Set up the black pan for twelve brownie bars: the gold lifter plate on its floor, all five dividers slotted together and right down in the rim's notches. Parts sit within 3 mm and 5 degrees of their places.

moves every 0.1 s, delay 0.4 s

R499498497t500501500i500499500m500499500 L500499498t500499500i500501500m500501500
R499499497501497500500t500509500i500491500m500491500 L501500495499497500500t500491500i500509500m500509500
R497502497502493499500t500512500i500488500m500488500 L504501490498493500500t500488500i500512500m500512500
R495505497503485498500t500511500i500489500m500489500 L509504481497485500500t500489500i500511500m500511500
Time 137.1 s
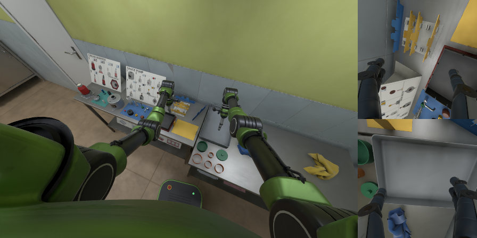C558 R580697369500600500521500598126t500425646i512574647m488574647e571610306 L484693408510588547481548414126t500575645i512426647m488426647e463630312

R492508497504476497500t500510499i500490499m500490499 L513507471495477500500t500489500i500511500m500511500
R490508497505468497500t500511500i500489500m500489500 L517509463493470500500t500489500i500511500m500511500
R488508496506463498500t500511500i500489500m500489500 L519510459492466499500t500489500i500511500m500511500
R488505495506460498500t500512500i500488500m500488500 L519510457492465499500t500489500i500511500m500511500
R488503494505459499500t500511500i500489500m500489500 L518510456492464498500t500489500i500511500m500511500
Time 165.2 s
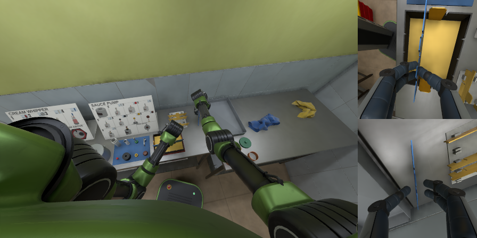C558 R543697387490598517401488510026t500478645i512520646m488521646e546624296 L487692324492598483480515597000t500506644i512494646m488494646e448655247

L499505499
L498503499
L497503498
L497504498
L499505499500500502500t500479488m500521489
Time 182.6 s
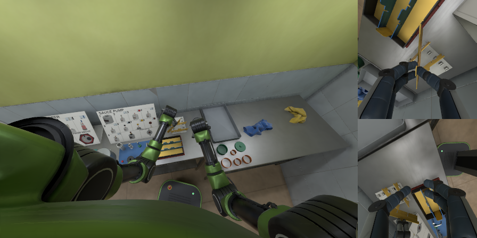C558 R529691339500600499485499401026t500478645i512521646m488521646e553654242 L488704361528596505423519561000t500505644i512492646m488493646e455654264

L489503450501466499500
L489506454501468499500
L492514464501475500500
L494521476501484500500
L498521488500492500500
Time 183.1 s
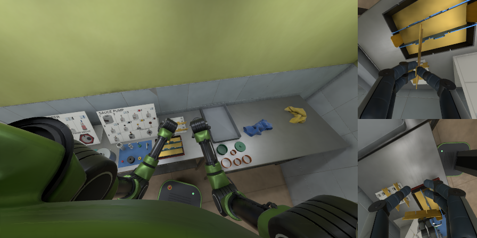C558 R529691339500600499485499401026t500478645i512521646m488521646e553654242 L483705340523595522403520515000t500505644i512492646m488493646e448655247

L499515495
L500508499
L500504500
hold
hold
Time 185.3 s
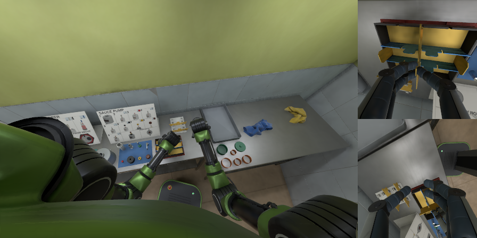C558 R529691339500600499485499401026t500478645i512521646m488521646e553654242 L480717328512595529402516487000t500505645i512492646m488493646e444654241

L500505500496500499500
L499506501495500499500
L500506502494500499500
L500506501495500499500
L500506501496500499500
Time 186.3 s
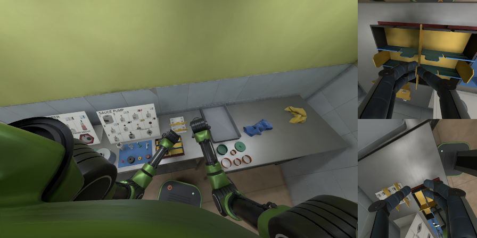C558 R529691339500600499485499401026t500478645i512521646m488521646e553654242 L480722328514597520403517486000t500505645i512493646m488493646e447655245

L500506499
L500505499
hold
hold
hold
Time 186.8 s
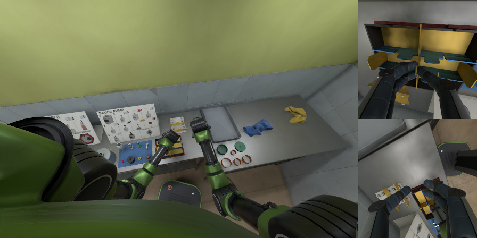C558 R529691339500600499485499401026t500478645i512521646m488521646e553654242 L480725329514597519403517485000t500505645i512493646m488493646e448655246

L500501499t500485493i500514493m500515493
L500500499t500497499i500504499m500504499
Lt500501500i500499500m500499500
Lt500502500i500498500m500498500
Lt500503499i500497499m500497499
L500499499t500506500i500495500m500495500
L500492498t500515500i500487500m500488500
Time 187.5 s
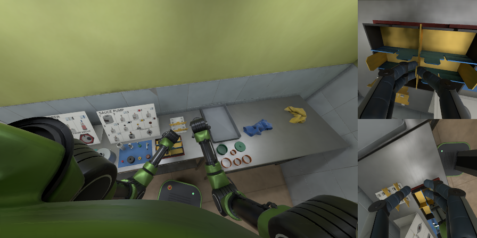C558 R529691339500600499485499401026t500478645i512521646m488521646e553654242 L480725329514597519403517485000t500507645i512491646m488492647e448655246

L501483499500502500500t500513501i500490501
L503475505500508500500t500508500m500493500
L507472513500516501500
L511479522500524501500
L515489526500530501500
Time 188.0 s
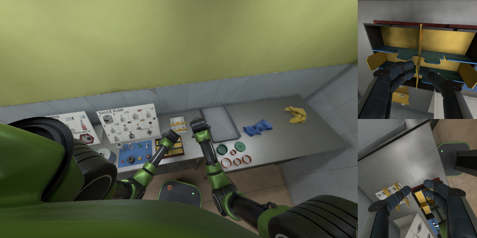C558 R529691339500600499485499401026t500478645i512521646m488521646e553654242 L480723329514597519402517486021t500520645i512481646m488482646e447655246

L516496530500533501500
L516499530500535501500
L516500530501535501500
L516500529501535501500
L516500529502534501500
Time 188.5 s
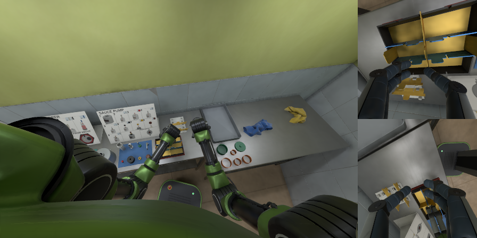C558 R529691339500600499485499401026t500478645i512521646m488521646e553654242 L484716337519597512403516520026t500522645i512479647m488479647e450655251

L517500529502534501500
L517502529502534501500
L517503529501535501500
L516503530501535500500
L516503529501534500500
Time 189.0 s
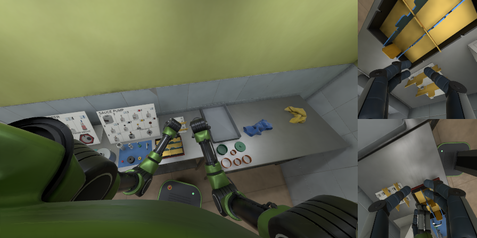C558 R529691339500600500485500401026t500478645i512521646m488521646e553654242 L491716351521598502426514565026t500522645i512479647m488479647e455654260

L514502525502529500500
L512501520502524500500
L507501513502516500500
L504500507501510500500
L502500503501505500500
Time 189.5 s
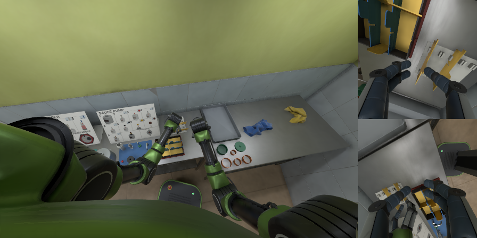C558 R529691339500600499485499401026t500478645i512521646m488521646e553654242 L498718363519598493467513593026t500522645i512479647m488479647e459652271

L502499501500503500500
hold
hold
hold
L500505499t500497500i500504500m500504500
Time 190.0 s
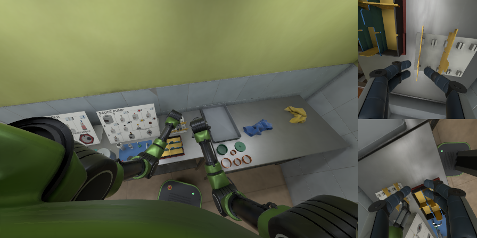C558 R529691339500600499485499401026t500478645i512521646m488521646e553654242 L500719367517598491482512598026t500522645i512479647m488479647e461651275

L500511498501501499500t500496500i500505500m500505500
L500517498i500505500m500505500
L500518498t500496501i500505500m500505500
L500515499t500496501i500505500m500505500
L500510499500500500500t500496500i500505500m500505500
Lt500494500i500505500m500505500
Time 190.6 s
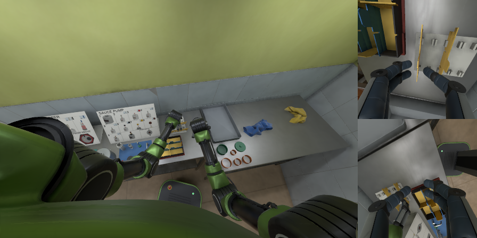C558 R529691339500600499485499401026t500478645i512521646m488521646e553654242 L501721367518598491484512598020t500519645i512482647m488482647e461651276

Lt500494500i500505500m500505500
Lt500495500i500505500m500505500
Lt500494500i500505500m500505500
Lt500497499i500502499m500502499
Lt500488494i500509496m500509496
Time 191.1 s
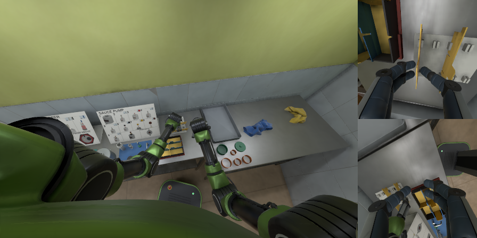C558 R529691339500600499485499401026t500478645i512521646m488521646e553654241 L501726367518598491484512598006t500513646i512489647m488489647e461651276

Lt500479487i500517491m500516491
L500498499t500475484i500520489m500520489
L500491499t500477485
L499481498500499500500t500477486i500520489
L494469492500493500500t500478487
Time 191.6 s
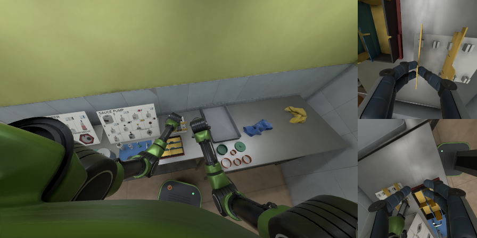C558 R529691339500600499485499401026t500478645i512521646m488521646e553654242 L501726367518598491484512598000t500507645i512493646m488493646e461651276

L488461485500485499500
L481465475500475498500
L476472469500469498500
L473481465500465498500
L471485465500463498500
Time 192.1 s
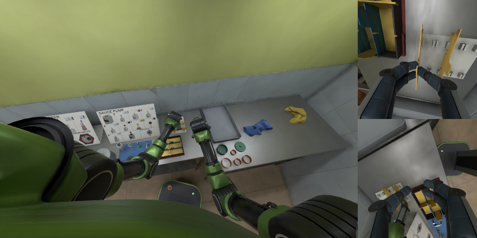C558 R529691339500600499485499401026t500478645i512521646m488521646e553654241 L499718365519598493477512597000t500506644i512493646m488493646e459652272

L471488465500462498500
L472490465500462498500
L472492464501463498500
L472493464501463499500
L472495464501463499500
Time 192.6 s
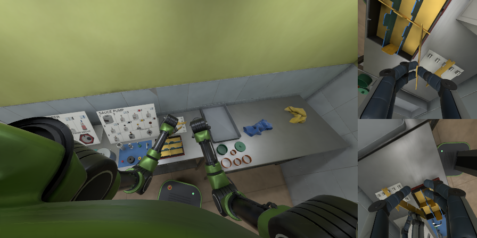C558 R529691339500600499485499401026t500478645i512521646m488521646e553654242 L488708352524597504434513574000t500506644i512493646m488493646e453655257

L473497464501463499500
L473500464502463499500
L474503465502464500500
L477512470501469500500
L482520477501476500500
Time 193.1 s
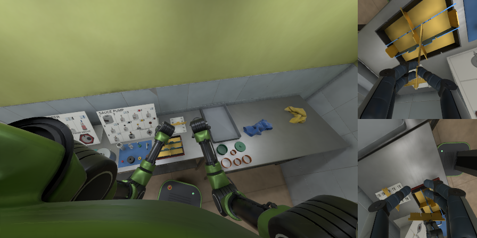C558 R529691339500600499485499401026t500478645i512521646m488521646e553654242 L476705337520596519405514528000t500506644i512493646m488493646e447655243

L490522487500486500500
L496518493
R501499499 L500511498500498500500
hold
L500502499
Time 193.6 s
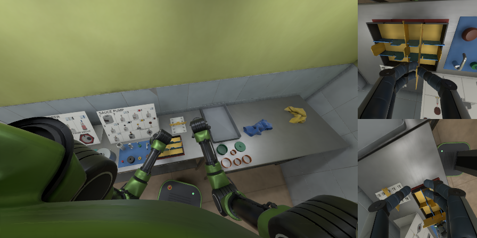C558 R529691339500600499485499401026t500478645i512521646m488521646e553654242 L467711326510596528402515487000t500506644i512493646m488493646e443653234

Li500521489m500521489
hold
hold
hold
L501500500500500501500
L502500501
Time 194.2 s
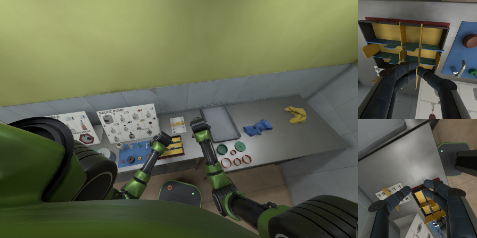C558 R529691339500600499485499401026t500478645i512521646m488521646e553654242 L467714325510596528402515485000t500506644i512493646m488494646e443653234

L502501500
L501502500500500501500
L500504499
L500506499
L500507498
L501506499
L501505498
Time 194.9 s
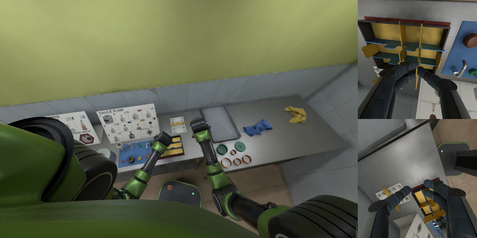C558 R529691339500600499485499401026t500478645i512521646m488521646e553654242 L467715326509596528402513485000t500506644i512493646m488494646e443654235

L501504497t500479488
L500504496
L500503496
L500504497498500500500
L500504499496500499500
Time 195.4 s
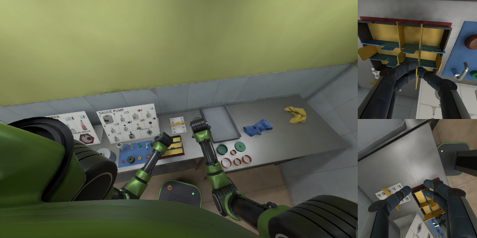C558 R529691339500600499485499401026t500478645i512521646m488521646e553654242 L467718326508596528402513485000t500506644i512493646m488494646e443654235

L500505501495500499500
L500506502494500499500
L500506502495500499500
L500506502496500499500
L500506501497500499500
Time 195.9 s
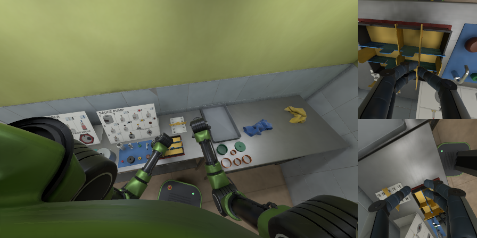C558 R529691339500600499485499401026t500478645i512521646m488521646e553654242 L467720325509596525402513485000t500506644i512494646m488494646e444654236

L500506501
L500506501499500500500
L500506500
L500506500
L500506499
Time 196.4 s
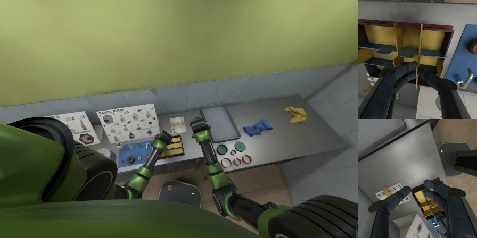C558 R529691339500600499485499401026t500478645i512521646m488521646e553654242 L467723326511598519402514484000t500506644i512494646m488494646e446654239

L500505499
L500503499
hold
hold
hold
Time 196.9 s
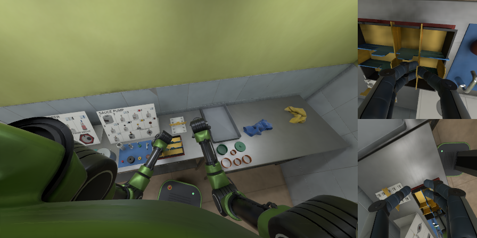C558 R529691339500600499485499401026t500478645i512521646m488521646e553654242 L467726326510598518402514484000t500506644i512494646m488494646e446654240

L500501499t500488494i500512494m500512494
L500500499t500499500i500501500m500501500
Lt500501500i500499500m500499500
Lt500502500i500497500m500497500
L500500499t500503500i500497500m500497500
L500498499t500507500i500493500m500493500
L500490499t500513500i500489500m500488500
L501483500500499500500t500511501i500490500m500490500
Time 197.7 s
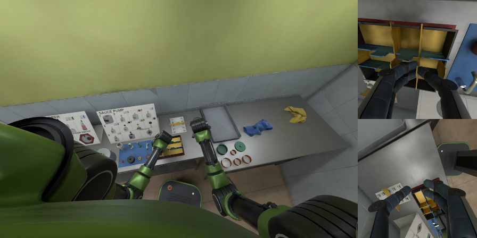C558 R529691339500600499485499401026t500478645i512521646m488521646e553654242 L467726327510598518402514484000t500508645i512492646m488492646e446654241

L507476510500493498500
L515476523501486496500
L524485538502477493500
L529497547502471492500
L529507550502467492500
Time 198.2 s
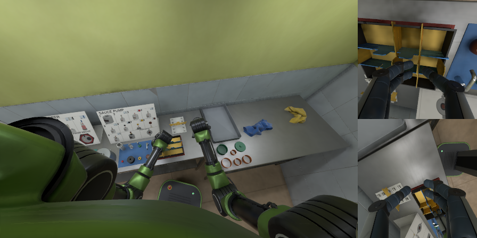C558 R529691339500600499485499401026t500478645i512521646m488521646e553654242 L467722327510598518402514483023t500521645i512481646m488481646e446654241

L526511548502465492500
L522511543501464493500
L519510537500464493500
L516507531499465493500
L515504527498465493500
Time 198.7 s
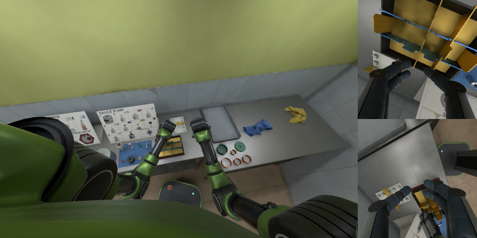C558 R529691339500600499485499401026t500478645i512521646m488521646e553654242 L478719344512596525417524449026t500522645i512479646m488479646e454654261

L516500528496465492500
L518496531494465491500
L520492538493466490500
L522490542492468489500
L522489542493471488500
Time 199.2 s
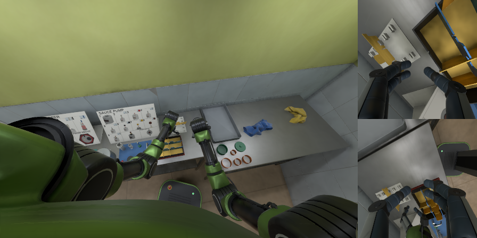C558 R529691339500600500485500401026t500478645i512521646m488521646e553654242 L485723360506595530457529414026t500522645i512479646m488479646e461650280

L519490538494476489500
L514492527496483492500
L509493517498489495500
L505496508500494497500
L503497503500497498500
